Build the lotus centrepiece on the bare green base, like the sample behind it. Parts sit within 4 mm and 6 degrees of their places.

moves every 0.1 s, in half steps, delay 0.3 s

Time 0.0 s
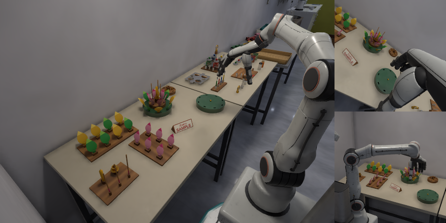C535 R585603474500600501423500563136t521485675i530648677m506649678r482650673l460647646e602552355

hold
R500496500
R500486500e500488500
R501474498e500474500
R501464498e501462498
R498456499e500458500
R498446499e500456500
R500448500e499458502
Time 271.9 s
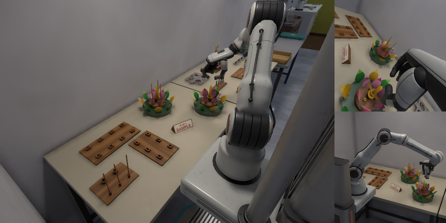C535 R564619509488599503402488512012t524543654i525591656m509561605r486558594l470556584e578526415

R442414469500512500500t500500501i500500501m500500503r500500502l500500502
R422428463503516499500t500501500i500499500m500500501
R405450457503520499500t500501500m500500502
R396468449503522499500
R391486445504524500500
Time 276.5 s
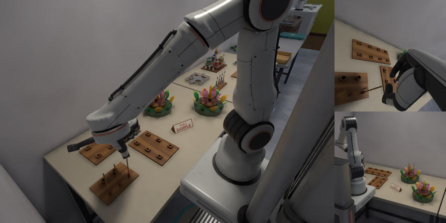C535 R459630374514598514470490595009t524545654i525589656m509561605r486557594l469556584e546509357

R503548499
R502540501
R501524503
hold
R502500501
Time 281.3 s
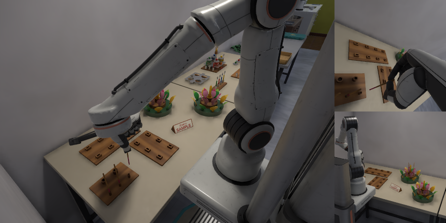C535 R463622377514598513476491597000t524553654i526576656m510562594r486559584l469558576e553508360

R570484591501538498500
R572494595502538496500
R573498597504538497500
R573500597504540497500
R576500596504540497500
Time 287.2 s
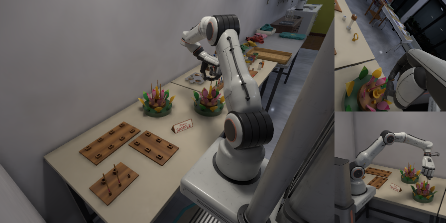C535 R567629513508598481599490488000t525554654i526576656m510562594r486559584l469558576e549538428

R502506496
R504506497
R506506497
R506506497
R504504497
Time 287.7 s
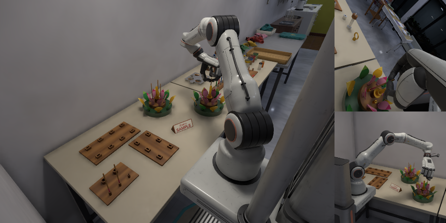C535 R567631513508598481599490488000t525554654i526576656m510562594r486559584l469558576e549538428

R501504498
hold
R499502497
hold
R501498498
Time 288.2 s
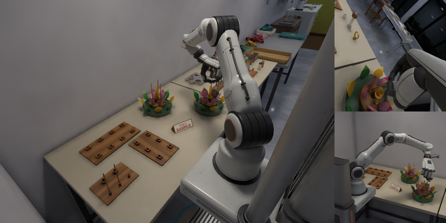C535 R568633513508598481599490488000t525554654i526576656m510562594r486559584l469558576e549538428

hold
R502498496
hold
hold
hold
Rt500502500
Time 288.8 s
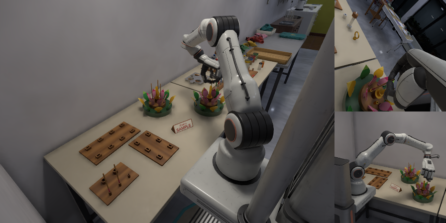C535 R568633513508598481599490488000t525554654i526575656m510562594r486559584l469558576e549539428

Rt500501500i500499500
Rt500499500i500501500
hold
Rt500498500i500502500
Rt500498500i499502500
Rt500496500i499504500
Rt500492500i498511500m500499504r500500503l500499502
Rt500494500i499510500m500497506
Rl501497505
Rm499501507r500500503l501498505
Rm499502506r500500503l501498504
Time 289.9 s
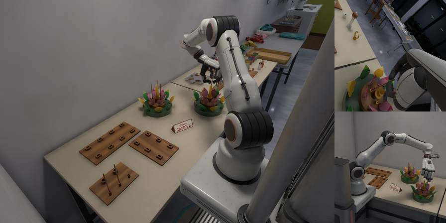C535 R568633513508598481599490488002t524548654i526582657m510562595r486559584l469558576e549538428

Rr500500503l501500503
Rm500501502r500500503l501500502
Rr500500503l501501502
Rr500499502
Rr500499502
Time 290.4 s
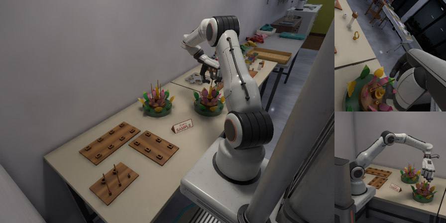C535 R568633513508598481599490488009t524544654i525589657m509561605r486559590l470555583e549538428

hold
Rr500499501
R499496497
R499486497
R499472497
R498460495
R495452488
R477462466
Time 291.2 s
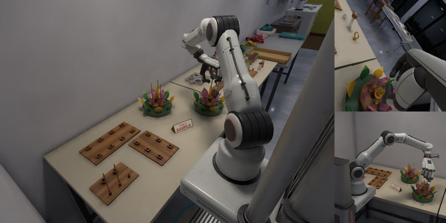C535 R568630513508598482599490489009t524544654i525589657m509562605r486557594l470556584e549538428

R455478435500502500500
R437494415
R430498406500502500500
R427500403
R428500401497502501500
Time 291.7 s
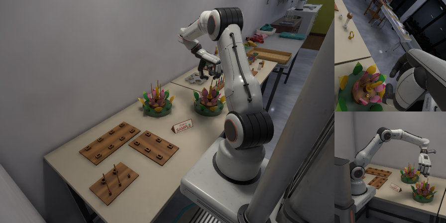C535 R559623502508598482599490488009t524545654i525589657m509562605r486557594l470556584e547529418

R428502401497504501500
R426502400
R425502402
R427500403497502501500
R428502401496504503500
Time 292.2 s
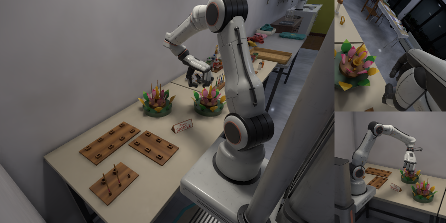C535 R541623478508598483599490486009t524545654i525589657m509562605r486557594l470556584e544521405

R426502400
R426502400
R425502402497502501500
R427502403497504501500
R427502403
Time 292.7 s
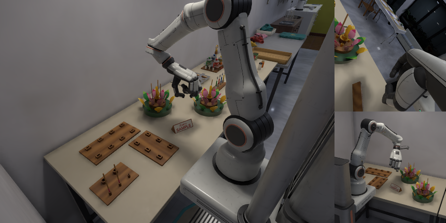C535 R521624452507598483598490485009t524545654i525589657m509562605r486557594l470556584e540516393

R427502403
R426502400498504504500
R426502400
R427502403
R427502403496502503500
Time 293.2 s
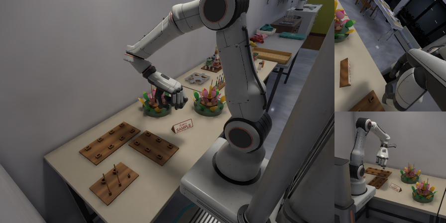C535 R502625426507598482598490483009t524545654i525589657m509562605r486557594l470556584e536514384

R425502402
R426502404496504503500
R427502403
R429502404
R428502405498502504500
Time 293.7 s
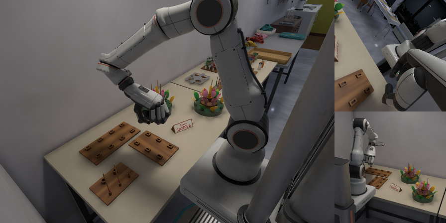C535 R482625399507598483598490481009t524545654i525589657m509562605r486557594l470556584e529516378

R430502409
R432502410
R437504417496504503500
R444506425
R460514447
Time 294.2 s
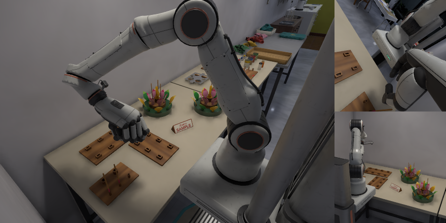C535 R463626374507598483597490480009t524545654i525589657m509562605r486557594l470556584e518520371

R478520468
R490516488
R497506496
hold
hold
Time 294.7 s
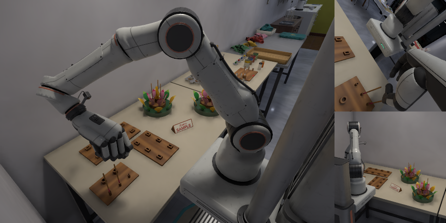C535 R452630359506598482597490478009t524545654i525589657m509562605r486557594l470556584e508526367

hold
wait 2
R505500503
hold
hold
R502500501
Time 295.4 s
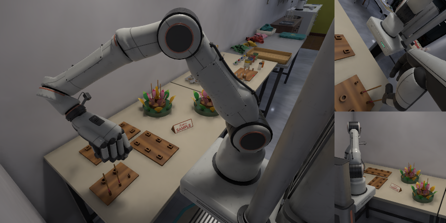C535 R451630359505598481597491478009t524545654i525589657m509562605r486557594l470556584e508526367

R500516500504500502500
R496534500506500501500
R496546500
R497550501503500499500
R502544501
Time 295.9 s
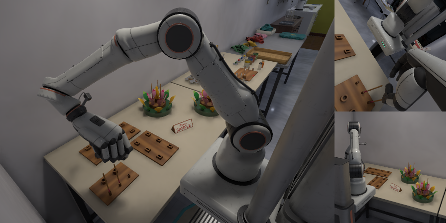C535 R451632359505598482597491478009t524545654i525589657m509562605r486557594l470556584e508527367

R504534502
R504518502
hold
hold
Rt500502500i500497500
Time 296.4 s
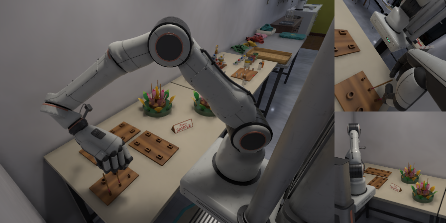C535 R450644359506599485597491478009t524545654i525589657m509562605r486557594l470556584e502531366

Rt500505500i500495500
Ri500495500
Ri500495500
Rt500502501i501494500
Rt500502500
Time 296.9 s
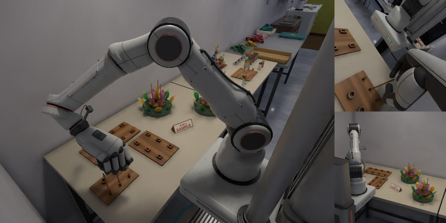C535 R450645359505599484597491478007t524546654i525587657m509562605r486557594l470556584e502531366

Rt500503500i501494499
Rt500504500i500494500
Rt500504500i500495500
Rt500504500i500496500
Rt500500499i500498499
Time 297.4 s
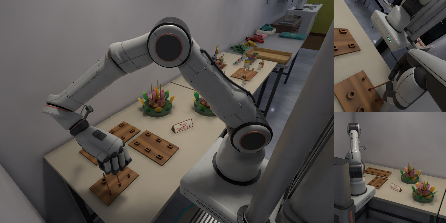C535 R450645359505599484597491478000t524551655i526580657m509562605r486557594l470556584e502531366

Rt501502498i501496497m500500497r500500497l500500498
Rm500500495r500500496l500500496
Rt501504499i501496498r500500496
Rm500500495r500500496l501501496
Rt500503499m500500496r500500496l501501497
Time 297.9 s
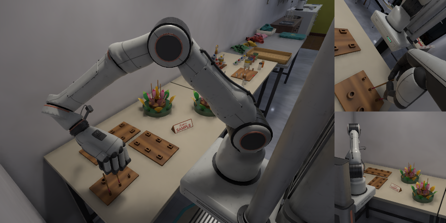C535 R450645359505599484597491478000t524553654i526576657m509562603r486557592l470556583e502531366

Rm500500496r500501496l501501497
Rm500501496r500501497l500501497
R504498502497500501500
R503496504r499502498
R503492506497500501500
